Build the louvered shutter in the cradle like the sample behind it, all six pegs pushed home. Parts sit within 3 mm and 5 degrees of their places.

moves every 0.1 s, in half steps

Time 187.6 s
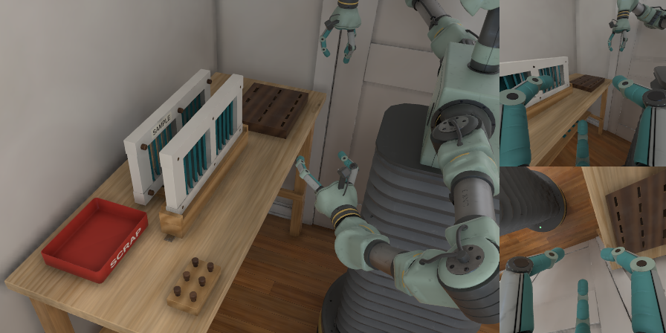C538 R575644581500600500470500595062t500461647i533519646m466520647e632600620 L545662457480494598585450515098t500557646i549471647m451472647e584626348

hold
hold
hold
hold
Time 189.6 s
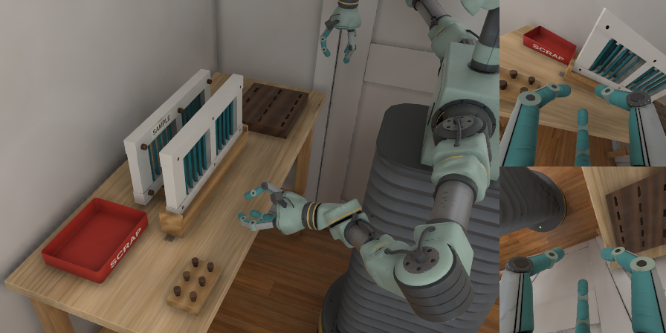C538 R575645581500600500470500595062t500461647i533519646m466520647e632600620 L501682441417535543495418557043t500529646i525485646m475485646e570634353

L425528471493454436500t500497501i498501501m502501501
L429524472491458434500t500496500i497502500m503502500
L431520472491460432500t500495500i496502500m504502500
L433516472490464428500i496502500m504502500e424482550
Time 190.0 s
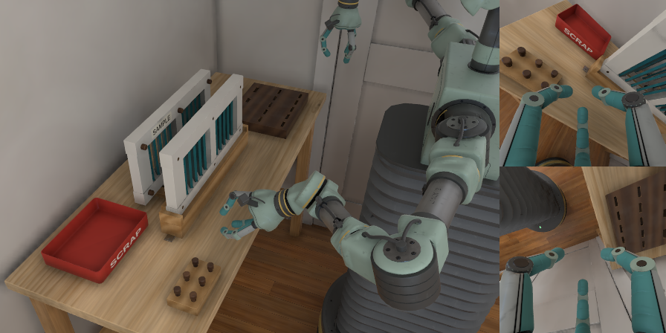C538 R575645581500600500470500595062t500461647i533519646m466520647e632600620 L490687436425563523457429556033t500523646i522487646m479487646e562635358

L437512473491468424500i496502500m504502500
L439510473491470420500t500496498i495503498m505503498
L439508473491472418500t500490496i488507494m512507494
L439508475491472418500t500499500i499501500m501501500
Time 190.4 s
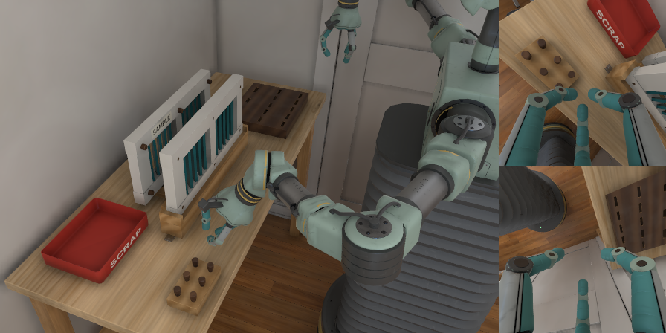C538 R575645581500600500470500595062t500461647i533519646m466520647e632600620 L480690431454588509425456549015t500516644i513492643m487492643e550631367

L441512477491474420500t500496499i495503498m505503498
L445520478493476424500t500505503i506497504m494497504
L450532481493478432500t500504502
L464546485495484451500
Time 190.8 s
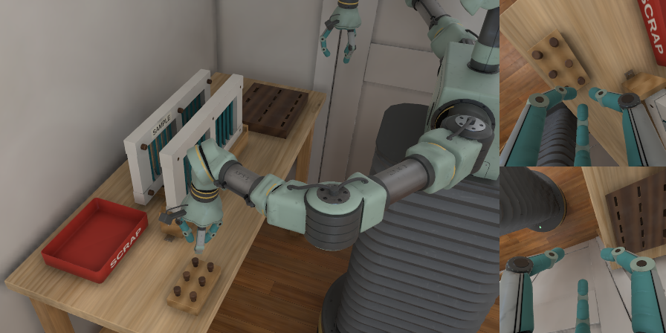C538 R575645581500600500470500595062t500461647i533519646m466520647e632600620 L473694427490600501409491540024t500520647i517490646m483490646e537629382

L479556491496488469500
L493546495
hold
L502510498
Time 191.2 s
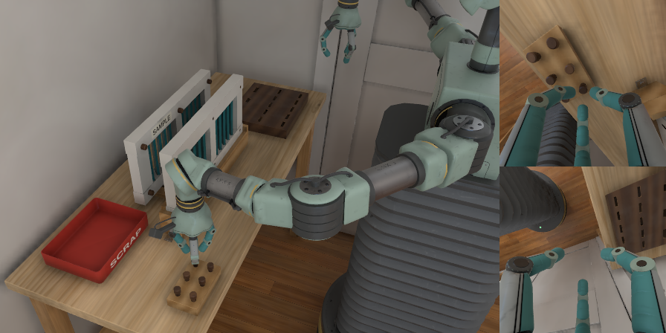C538 R575645581500600500470500595062t500461647i533519646m466520647e632600620 L471701426500600500407500537026t500521647i518490647m482490647e531632390

hold
L502500500
hold
L502500500
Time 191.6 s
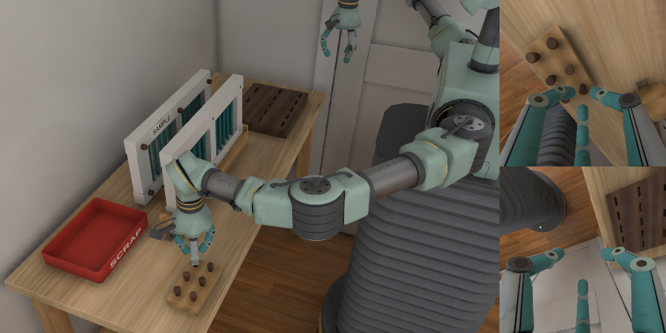C538 R575645581500600500470500595062t500461647i533519646m466520647e632600620 L471702426500600500407500537026t500521647i518490647m482490647e531632390

L502510502
L502524502
L501536504
L501538504t500495500i496503500m504503500
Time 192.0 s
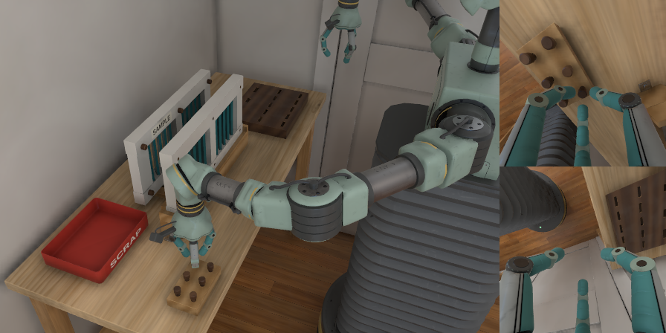C538 R575645581500600500470500595062t500461647i533519646m466520647e632600620 L471705427500600500407500537026t500521647i518490647m482490647e531633391

L502530502i495503500m505503500
Lt500494500i495503500m505503500
Lt500495500i494503500m506503500
Lt500495500i494503500m506503500
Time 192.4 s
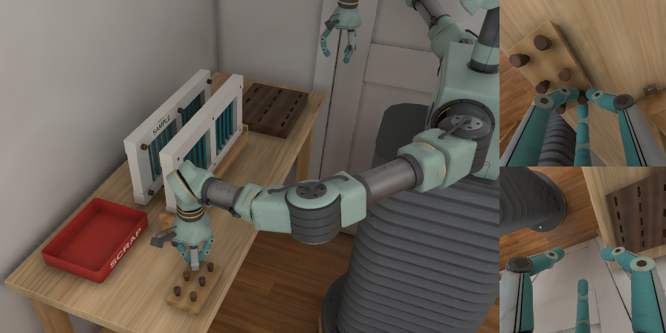C538 R575645581500600500470500595062t500461647i533519646m466520647e632600620 L471709427500600500407500537014t500514647i513493648m487493648e531635392

Lt500498499i497501498m503501498
Lt500491495i487507492m513507492
Lt500482489i477513483m523513483
Lt500477486i471517478m529517478
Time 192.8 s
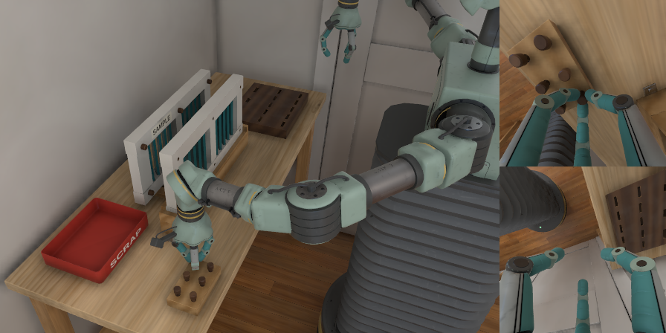C538 R575645581500600500470500595062t500461647i533519646m466520647e632600620 L471709427500600500407500537010t500512646i511493646m489493646e531636392

Li472516478m528516478
L504492501t500479487
L502476500m527516479
L504454501e495476503
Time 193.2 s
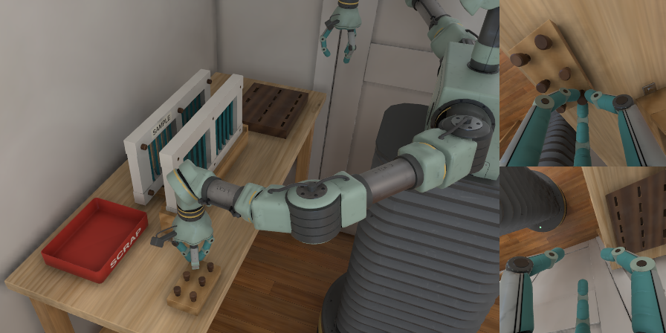C538 R575645581500600500470500595062t500461647i533519646m466520647e632600620 L471708427500600500407500537010t500512646i511493646m489494646e531635392

L505430507502500502500e498464498
L510416518503500507500e504458488
L526430558509500520500e514466476
L545454599513500534500
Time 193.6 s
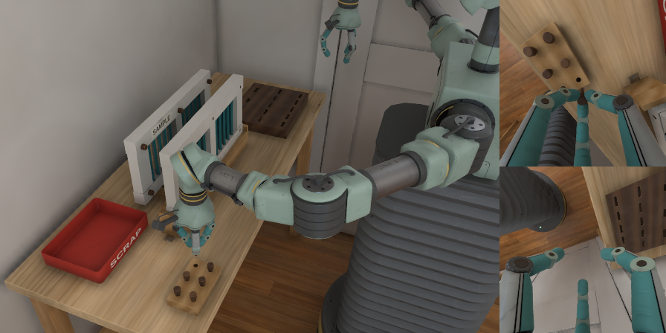C538 R575645581500600500470500595062t500461647i533519646m466520647e632600620 L471698429497600501407497537010t500512646i511493646m489494646e532630389

L559478638518500547500
L567494655521500553500
R502498500 L569500665524502556500
L571504668526502556500
